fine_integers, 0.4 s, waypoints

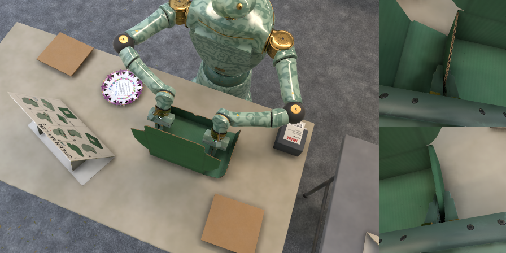R 653 -120 784, 56 3 -83, 5 -100 0, 8. L 645 140 762, 55 1 -84, 2 -100 0, 3. Base. Camera 1118 224 2140, -38 -15 -91, -40 92 1
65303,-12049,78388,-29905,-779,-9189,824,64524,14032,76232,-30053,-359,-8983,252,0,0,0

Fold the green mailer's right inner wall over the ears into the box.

65253,-11498,77360,-29897,-853,-8750,33,64480,13891,75685,-30330,-304,-8697,1752,0,1,1
